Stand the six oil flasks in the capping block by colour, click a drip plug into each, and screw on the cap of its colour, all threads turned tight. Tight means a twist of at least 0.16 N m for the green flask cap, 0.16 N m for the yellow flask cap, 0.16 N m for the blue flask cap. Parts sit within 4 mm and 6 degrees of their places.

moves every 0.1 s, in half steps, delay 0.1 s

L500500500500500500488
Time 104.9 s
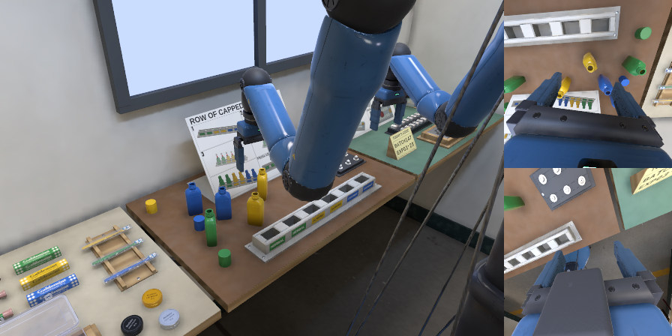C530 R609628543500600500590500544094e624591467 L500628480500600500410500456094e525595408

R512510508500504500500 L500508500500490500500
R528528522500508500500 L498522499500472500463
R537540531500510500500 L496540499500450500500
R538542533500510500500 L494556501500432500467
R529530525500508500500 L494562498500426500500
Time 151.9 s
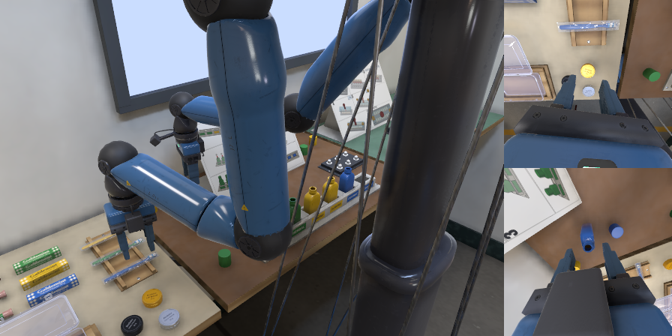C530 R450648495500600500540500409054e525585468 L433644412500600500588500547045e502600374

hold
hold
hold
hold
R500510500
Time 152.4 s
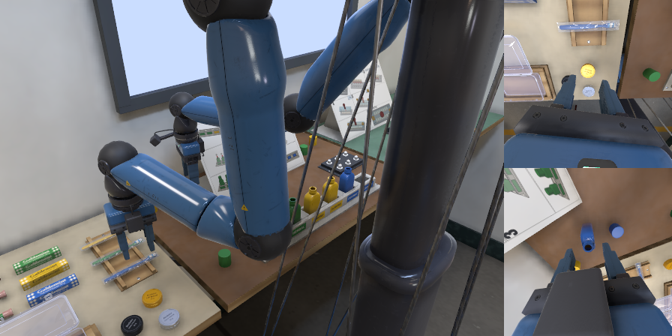C530 R450648495500600500540500409054e525585468 L433645412500600500588500547045e502600374

R500524500500498500495
R497544501
R497562501500498500491
R500566500
R500558500
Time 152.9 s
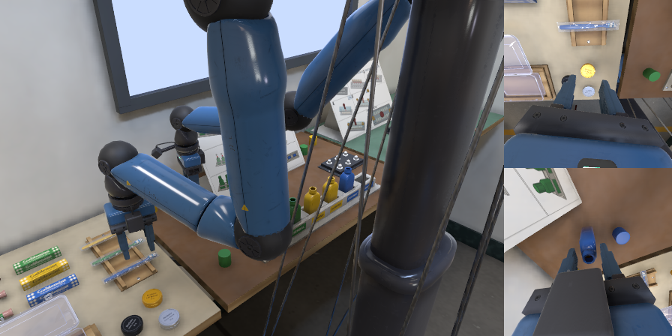C530 R450661495500600500542500409045e523584469 L433645412500600500588500547045e502600374

R500540500
R501522498
R500508500
hold
hold
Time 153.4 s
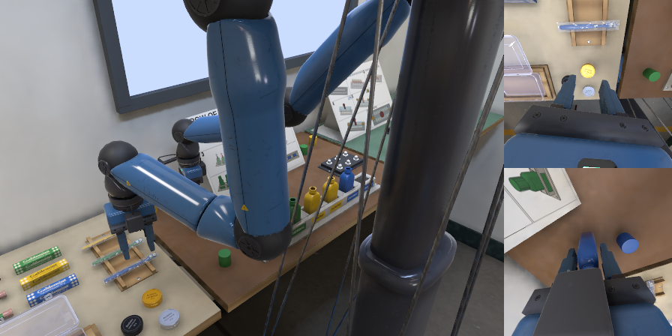C530 R450667495500600500542500409045e521582469 L433644412500600500588500547045e502600374

R500500500500500500479
hold
hold
hold
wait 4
R501484498
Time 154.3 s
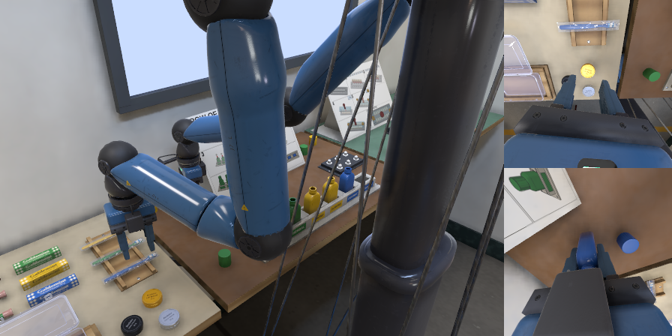C530 R450667495500600500542500409034e521582469 L433645412500600500588500547045e502600374

R506468499
R535458495496508499500
R568452493492514497500
R594456502494512498500
R609466515497508498500
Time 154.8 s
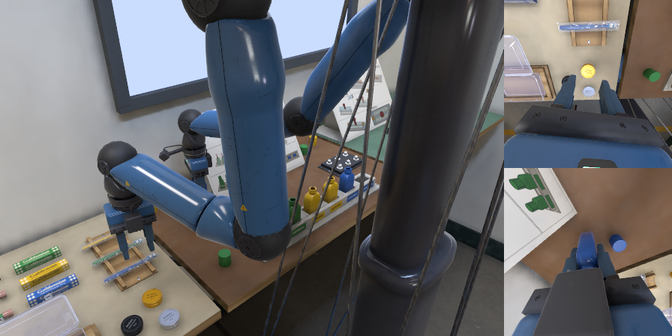C530 R457659494500600497537497407034e531589467 L432645412500600500588500547045e502600374

R617478525
R615484534499498497500
R616488539501496498500
R615490541503494499500
R614492542504492498500
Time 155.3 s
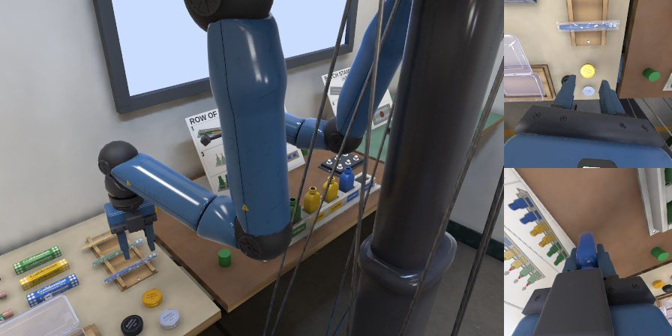C530 R488652502500600496535496406034e555599461 L433644412500600500588500547045e502600374

R615492545504492498500
R615492545504492498500
R616494544504492498500
R616494544506492499500
R615494545504490501500
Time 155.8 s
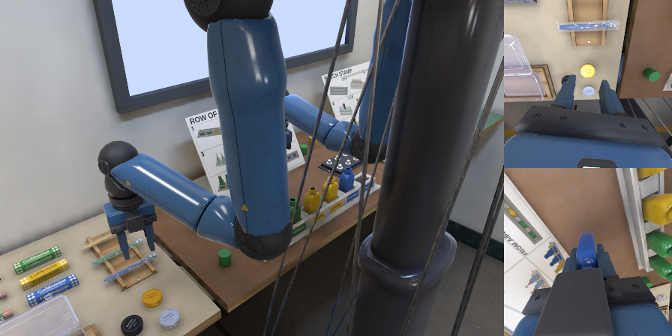C530 R519650514501600499542499409034e570601454 L433644412500600500588500547045e502600374

R616494544504490498500
R617496542504490498500
R618496537504490498500
R618498533504488498500
R619502524501488498500
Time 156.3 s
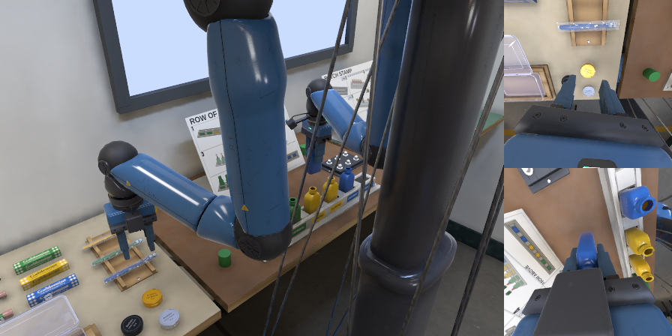C530 R554648526500600503551503414034e574601447 L433645412500600500588500547045e502600374

R621506515499486497500
R615512499498484499500
R603518481497484498500
R579518474497488498500
R551512479497492498500
